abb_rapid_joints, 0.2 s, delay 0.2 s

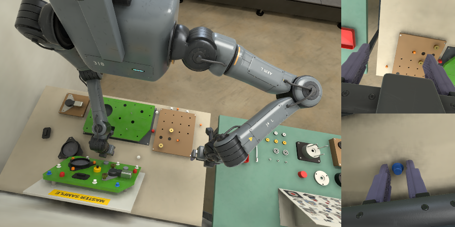R joints -17 -2 -19 86 20 -69 -1, 278 -133 18, 0 0 -100, -1 100 0, 28. L joints 23 80 -41 132 -82 -19 136, 280 369 320, 0 0 -100, 0 -100 0, 94. Torso joints 728. Base. Camera 451 206 1135, -40 -2 -92, -17 98 5
T_ROB_R: MoveAbsJ [-17.2,-1.5,-19.3,86.0,19.8,-69.2,-1.0], vmax, fine, tool0;
T_ROB_R: g_MoveTo 28.4;
T_ROB_L: MoveAbsJ [22.6,80.5,-41.4,132.2,-82.1,-18.9,136.1], vmax, fine, tool0;
T_ROB_L: g_MoveTo 94.0;
Set_torso [728.4];
Set_base [0.0,0.0,0.0];

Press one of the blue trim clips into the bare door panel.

T_ROB_R: MoveAbsJ [-17.2,-1.6,-19.2,85.8,19.7,-69.1,-0.9], vmax, fine, tool0;
T_ROB_R: g_MoveTo 0.4;
Set_base [0.0,-0.1,0.0];
